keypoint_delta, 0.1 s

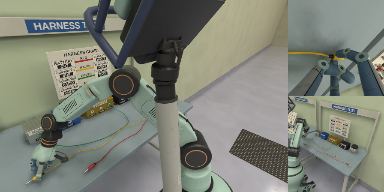R -436 610 416, -32 89 -33, -61 -46 -65, 19, tips 0 28 101, 12 1 142, -12 1 142. Base. Camera 638, 1 46 89, 100 -2 0

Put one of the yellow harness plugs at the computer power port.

R518470527487494494503507515t500500500i479499488m521499488 B500500500
